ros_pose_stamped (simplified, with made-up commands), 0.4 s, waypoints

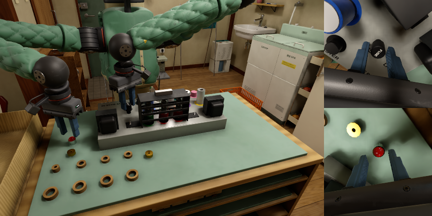R 716 -292 61, 1 0 -100, -50 -87 -1, 38. L 648 -89 100, 0 0 -100, 59 -81 0, 32. Base. Camera 1303 -129 470, -83 22 -51, 25 97 0
right_pose: {position: {x: 0.7156, y: -0.2918, z: 0.0611}, orientation: {x: -0.966, y: 0.259, z: -0.003, w: 0.003}}
right_gripper: {position: 0.0379}
left_pose: {position: {x: 0.6476, y: -0.0885, z: 0.0998}, orientation: {x: -0.951, y: -0.309, z: 0.001, w: 0.000}}
left_gripper: {position: 0.0316}
base: {forward: 0.0000, left: 0.0000, turn_left: 0.000}

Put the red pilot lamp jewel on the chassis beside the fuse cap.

right_pose: {position: {x: 0.7156, y: -0.2917, z: 0.0611}, orientation: {x: -0.966, y: 0.259, z: -0.002, w: 0.003}}
left_pose: {position: {x: 0.6472, y: -0.0889, z: 0.1007}, orientation: {x: -0.770, y: -0.638, z: 0.000, w: -0.003}}
base: {forward: 0.0000, left: 0.0001, turn_left: 0.000}
